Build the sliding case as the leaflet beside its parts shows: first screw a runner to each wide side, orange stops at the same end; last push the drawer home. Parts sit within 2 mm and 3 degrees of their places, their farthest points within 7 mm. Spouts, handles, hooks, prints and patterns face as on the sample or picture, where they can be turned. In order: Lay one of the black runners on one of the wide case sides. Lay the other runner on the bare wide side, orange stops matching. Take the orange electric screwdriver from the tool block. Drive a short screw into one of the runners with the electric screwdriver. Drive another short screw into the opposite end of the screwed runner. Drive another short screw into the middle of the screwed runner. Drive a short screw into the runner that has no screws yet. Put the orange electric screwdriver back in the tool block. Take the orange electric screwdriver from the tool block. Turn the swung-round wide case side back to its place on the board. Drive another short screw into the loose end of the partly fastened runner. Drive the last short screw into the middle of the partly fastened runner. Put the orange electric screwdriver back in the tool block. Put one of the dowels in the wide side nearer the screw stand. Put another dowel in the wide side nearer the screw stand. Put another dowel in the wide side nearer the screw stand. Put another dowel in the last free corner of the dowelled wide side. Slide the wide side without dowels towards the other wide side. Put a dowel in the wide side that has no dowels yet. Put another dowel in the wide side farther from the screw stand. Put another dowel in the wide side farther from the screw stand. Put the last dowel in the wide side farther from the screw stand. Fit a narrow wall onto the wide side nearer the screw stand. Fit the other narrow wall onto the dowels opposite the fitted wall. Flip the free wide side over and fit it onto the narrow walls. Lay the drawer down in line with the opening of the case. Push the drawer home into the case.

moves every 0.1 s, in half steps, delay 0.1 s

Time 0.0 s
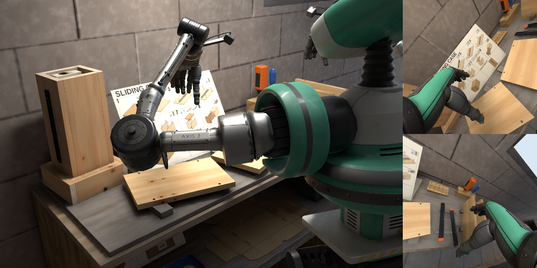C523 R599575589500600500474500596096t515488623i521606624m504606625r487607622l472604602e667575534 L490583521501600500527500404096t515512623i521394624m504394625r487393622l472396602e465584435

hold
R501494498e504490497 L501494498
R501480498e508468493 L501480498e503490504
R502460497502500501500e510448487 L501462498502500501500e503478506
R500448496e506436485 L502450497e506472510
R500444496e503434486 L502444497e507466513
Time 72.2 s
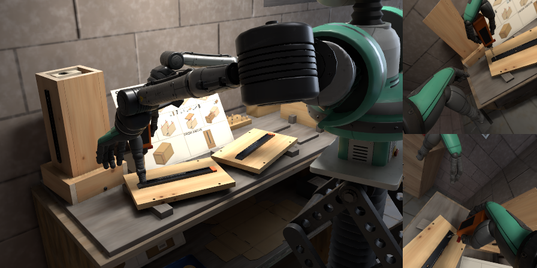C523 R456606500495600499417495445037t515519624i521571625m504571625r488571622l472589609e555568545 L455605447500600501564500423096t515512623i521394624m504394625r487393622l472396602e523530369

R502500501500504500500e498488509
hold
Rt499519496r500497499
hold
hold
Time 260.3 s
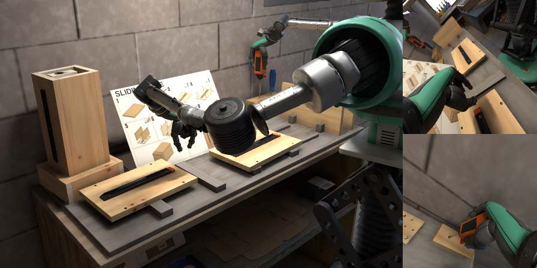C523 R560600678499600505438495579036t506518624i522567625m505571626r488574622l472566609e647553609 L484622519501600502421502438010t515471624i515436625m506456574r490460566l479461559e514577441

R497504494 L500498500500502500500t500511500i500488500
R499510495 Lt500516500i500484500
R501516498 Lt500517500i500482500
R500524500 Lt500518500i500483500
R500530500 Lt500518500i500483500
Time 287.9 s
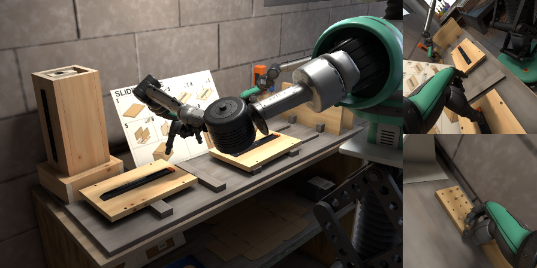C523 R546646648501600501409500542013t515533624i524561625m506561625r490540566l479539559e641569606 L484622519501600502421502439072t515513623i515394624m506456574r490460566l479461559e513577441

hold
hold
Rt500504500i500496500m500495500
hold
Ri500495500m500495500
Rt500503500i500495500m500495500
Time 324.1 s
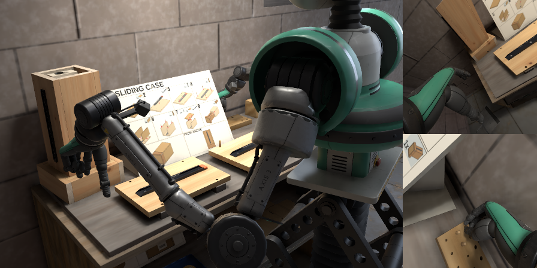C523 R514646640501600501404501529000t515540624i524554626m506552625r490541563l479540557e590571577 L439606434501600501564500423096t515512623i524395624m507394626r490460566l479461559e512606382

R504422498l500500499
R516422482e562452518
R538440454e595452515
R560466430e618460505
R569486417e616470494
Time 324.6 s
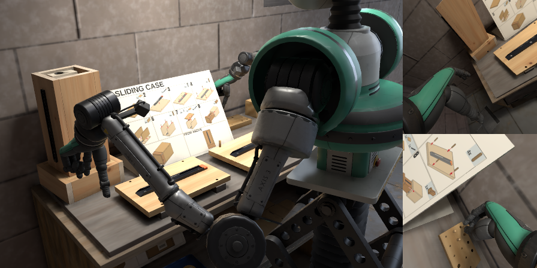C523 R518631636501600501404501529000t515540625i524555626m506551625r490541561l479540555e605561581 L439606434501600501564500423096t515512623i524395624m507394626r490460566l479461559e512607382

R569498412
R560500407
R536502401
R504502397497498500500
R474500396
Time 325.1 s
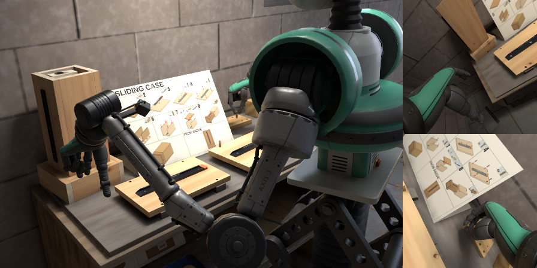C523 R533629611500600501404500529000t515540625i524555626m506551625r490541561l479540555e630555577 L439606434501600501564500423096t515512623i524395624m507394626r490460566l479461559e512607382

R455500399498496499500
R448500401497496498500
R448500401
R448500404497498500500e457504512
R448500404e447506512
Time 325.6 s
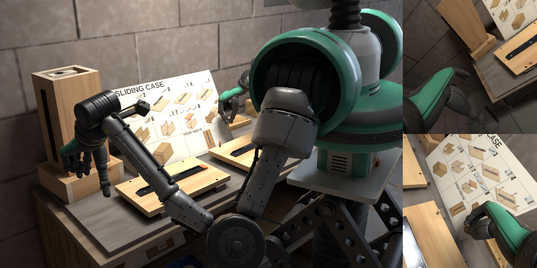C523 R521629585501600500404501527000t515540625i524555626m506551625r490541561l479540555e627557578 L439606434501600501564500423096t515512623i524395624m507394626r490460566l479461559e512607382

R448498404498496499500
R449500402
R449500402
R448498401499498502500
R448498401499496502500
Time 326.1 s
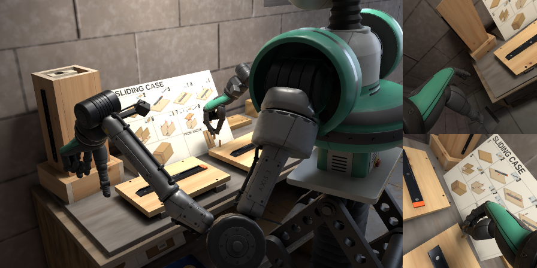C523 R507629559501600499403502525000t515540625i524555626m506551625r490541561l479540555e611560581 L439606434501600501564500423096t515512623i524395624m507394626r490460566l479461559e512607382

R449500402e415518492
R448498404498498499500e411516487
R448498404498498499500e409516480
R449500402e410518473
R449500402500496500500
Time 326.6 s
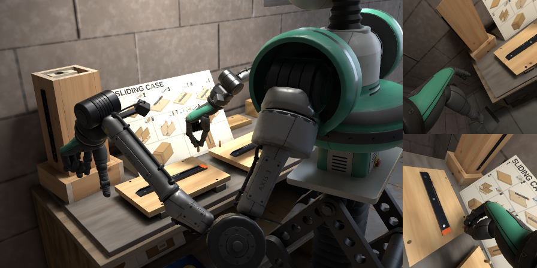C523 R493628534502600498403502523000t515540625i524555626m506551625r490541561l479540555e589565578 L439606434501600501564500423096t515512623i524395624m507394626r490460566l479461559e512607382

R448498404
R444498406
R433498420497498500500e416510448
R416500442497496500500e420502443
R402500467e429498442
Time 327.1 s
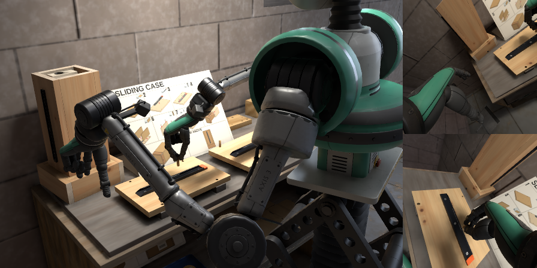C523 R477628511502600497402503520000t515540625i524555626m506551625r490541561l479540555e565570566 L439606434501600501564500423096t515512623i524395624m507394626r490460566l479461559e512607382

R394498486499498502500e435496440
R394498499499498502500
R398498504
R411506504500498503500
R431520504
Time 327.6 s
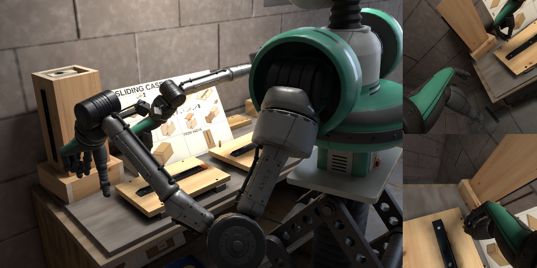C523 R453629507503600496402504519000t515540625i524555626m506551625r490541561l479540555e548569550 L439606434501600501564500423096t515512623i524395624m507394626r490460566l479461559e512606382

R455530506
R479534504
R494530505
R500516503500500500500
hold
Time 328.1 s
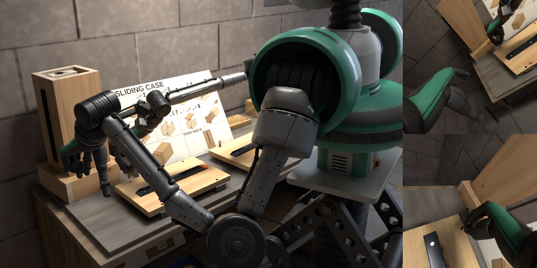C523 R443636508502600497402503518000t515540625i524555626m506551625r490541561l479540555e543572539 L439606434501600501564500423096t515512623i524395624m507394626r490460566l479461559e512607382

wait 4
R500500503
hold
hold
hold
R501504498503498500500
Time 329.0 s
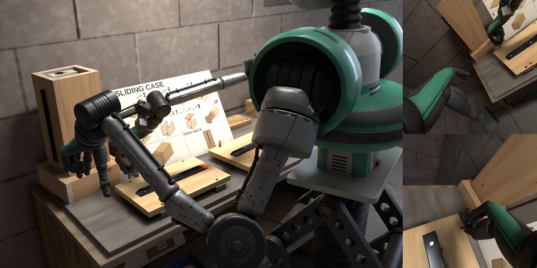C523 R443636508503600496402503518000t515540625i524555626m506551625r490541561l479540555e543572539 L439606434501600501564500423096t515512623i524395624m507394626r490460566l479461559e512607382

R501508496504498501500
R501510496504500501500
R501510498
R502508501
R500506500
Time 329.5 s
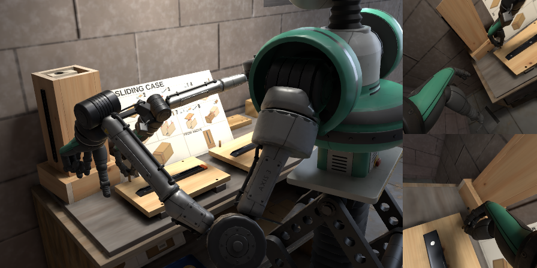C523 R443638508502600499402503517000t515540625i524555626m506551625r490541561l479540555e543573538 L439606434501600501564500423096t515512623i524395624m507394626r490460566l479461559e512607382

R500506500
R501506498
hold
R500504500
hold
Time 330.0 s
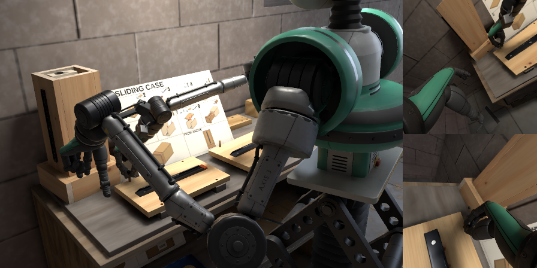C523 R443639508502600499402502517000t515540625i524555626m506550624r490541561l479540555e543574538 L439606434501600501564500423096t515512623i524395624m507394626r490460566l479461559e512606382

Rr499500499
Rl500501499
Rt501505498
R500500500r500501499
Rt500502498i500499499m500502500r500500501l501499501
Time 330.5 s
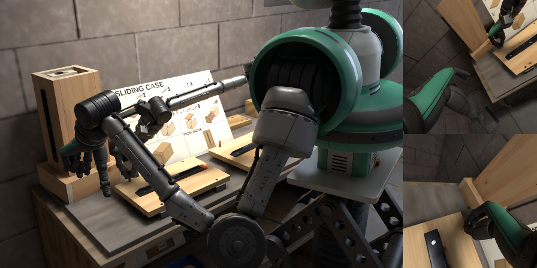C523 R443640508502600499402502517000t515540624i524554626m506550624r490541560l478541555e543574538 L439606434501600501564500423096t515512623i524395624m507394626r490460566l479461559e512607382

Rt500496500i500503500m500507501r500499503l501498503
R500498500t500493500i500506500m500510501r500499505l500499504
R500496500t500493501i500506500m500510501r500500505l500500504
R500488500r500500502l500500502
R500482500t500498500m500502500r500500501
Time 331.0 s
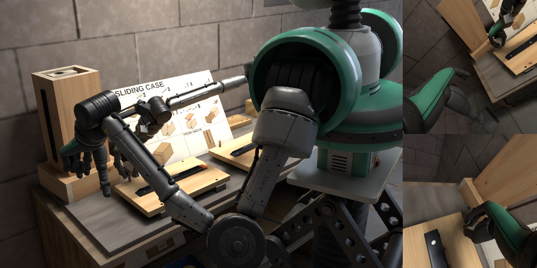C523 R443639508502600499402503517012t515534624i524560625m506560625r490540566l478539559e543574538 L439606434501600501564500423096t515512623i524395624m507394626r490460566l479461559e512607382

R500478500e498484509
R504476501
R517474501
R538476499
R568484497500502500500
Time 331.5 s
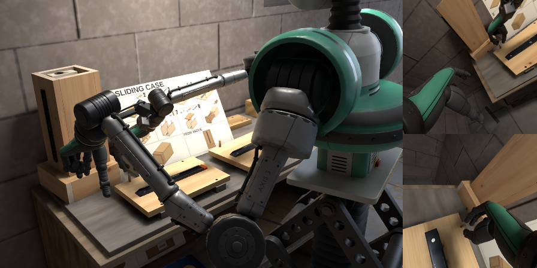C523 R445633507502600499402502518014t515532624i524561625m506562625r490540566l478539559e543571541 L439606434501600501564500423096t515512623i524395624m507394626r490460566l479461559e512607382

R594492497500504500500m500499500
R608498498500504500500e556502569
R614502500500504500500e558500565
R613502512501506498500
R608502531500506497500
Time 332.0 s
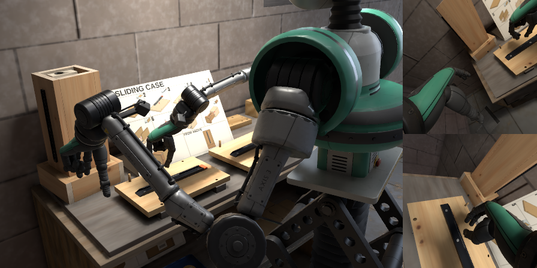C523 R470632507500600499402500521014t515533624i524561625m506561625r490540566l478539559e556571558 L439606434501600501564500423096t515512623i524395624m507394626r490460566l479461559e512607382

R591500558500506497500
R576502582500506497500e587486558
R566502594501506498500e591480553
R560500599500506500500e594478545
R558502598500506500500e596480536
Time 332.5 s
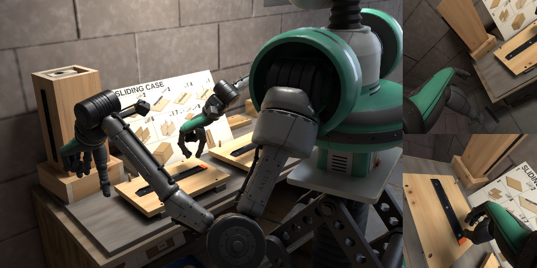C523 R492632525501600500404501526014t515533624i524561625m506561625r490540566l478539559e577569573 L439606434501600501564500423096t515512623i524395624m507394626r490460566l479461559e512607382

R558500598
R558502598501504498500
R558502598501506498500
R558500598500506500500
R558500598500506500500
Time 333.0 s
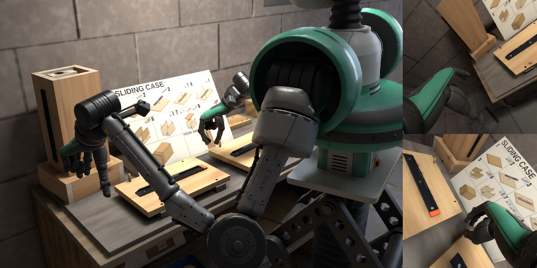C523 R507632551501600500405501531014t515533624i524561625m506561625r490540566l478539559e603564580 L439606434501600501564500423096t515512623i524395624m507394626r490460566l479461559e512606382

R558500598500506500500
R557500600500506500500
R557498600500506500500
R556498597501506498500
R558500598503506500500
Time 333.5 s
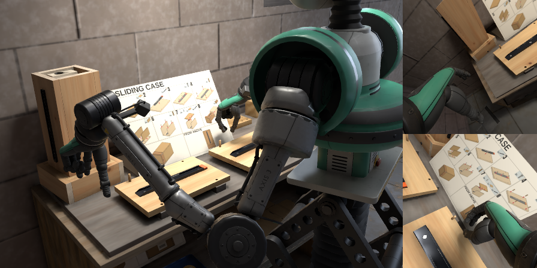C523 R521632575500600500406500535014t515533624i524561625m506561625r490540566l478539559e624559578 L439606434501600501564500423096t515512623i524395624m507394626r490460566l479461559e512606382

R558502598502506501500
R555500599500506500500
R550500599500506500500
R526500604500506500500
R496500606
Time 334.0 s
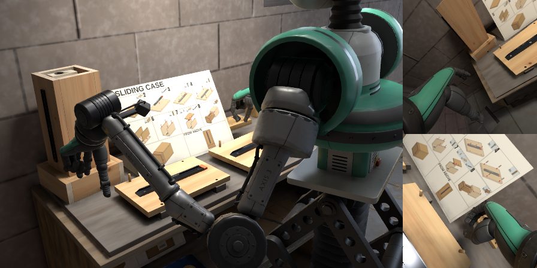C523 R536632603500600500409500541014t515533624i524561625m506561625r490540566l478539559e635555575 L439606434501600501564500423096t515512623i524395624m507394626r490460566l479461559e512606382

R461498599e436508524
R439500592e416510526
R429500584e407514522
R434508575e405520515
R449520559
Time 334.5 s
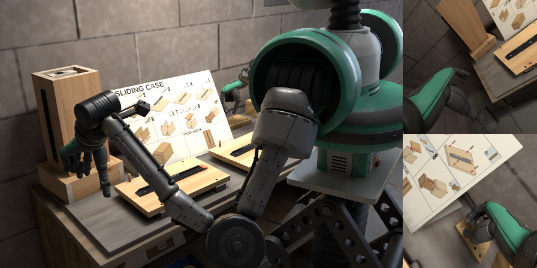C523 R526633626501600500409501542014t515533624i524561625m506561625r490540566l478539559e619558580 L439606434501600501564500423096t515512623i524395624m507394626r490460566l479461559e512607382

R467538540
R482544519
R494540505
R500524500
R501510498
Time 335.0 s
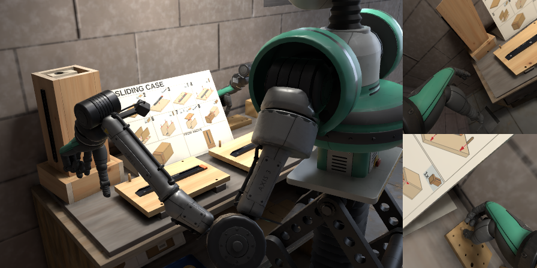C523 R518642635501600500409501542014t515533624i524561625m506561625r490540566l478539559e604564580 L439606434501600501564500423096t515512623i524395624m507394626r490460566l479461559e512607382

hold
hold
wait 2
R502506497502502501500
R504516495
R505520496
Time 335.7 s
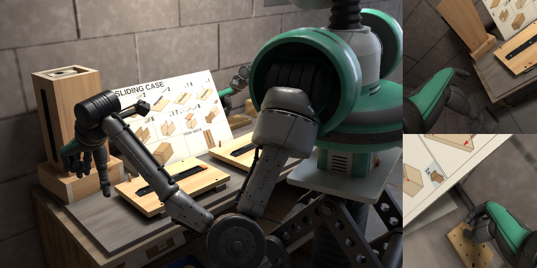C523 R518643635500600501409500542014t515533624i524561625m506561625r490540566l478539559e604564580 L439606434501600501564500423096t515512623i524395624m507394626r490460566l479461559e512607382

R503520500
R500514500
R498510499
hold
R500500500
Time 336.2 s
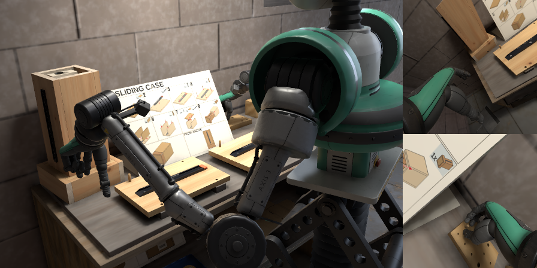C523 R519647634500600501409500542014t515533624i524561625m506561625r490540566l478539559e604566580 L439606434501600501564500423096t515512623i524395624m507394626r490460566l479461559e512607382

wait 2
Rt500502500i500498500m500498500
Rt500504500i500495500m500496500
Rt500504500m500496500
Rt500504500i500495500m500495500
Rt500504500i500495500m500495500
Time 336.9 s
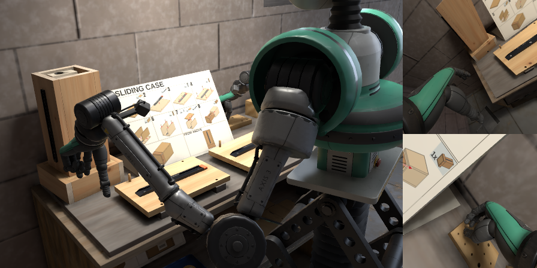C523 R519647634500600501409500542007t515536624i524557625m506557625r490540566l478539559e604566580 L439606434501600501564500423096t515512623i524395624m507394626r490460566l479461559e512607382

Rt500504500i500495500m500495500
Rt500504500i500495500m500496500
Rt500502499i499499499m500500499
Rr500500498l501500499
Rl501500498
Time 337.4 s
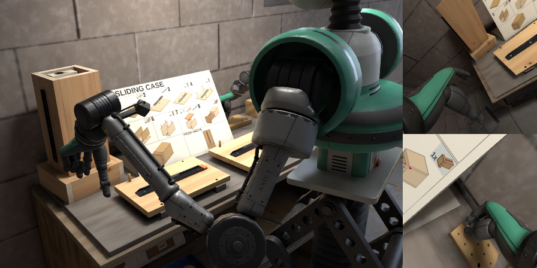C523 R519647634500600501409500542000t515539625i524552626m506552626r490540566l478539559e604566580 L439606434501600501564500423096t515512623i524395624m507394626r490460566l479461559e512607382

Rt500503500i500497500m500498500r500500497
Rt500503500l500501498
Rr500501499
R500496500t500504499i499497499m500498499
R500480500r500501499
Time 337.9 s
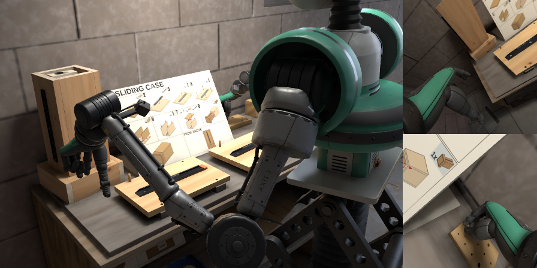C523 R519647634500600501409500542000t515539625i524552626m506552625r490540563l479540557e604566580 L439606434501600501564500423096t515512623i524395624m507394626r490460566l479461559e512607382

R500460500t501505499i499497499m500497499l500500499
R501434498r500500498
R507418491t501505498
R530428465
R553454438e589462493
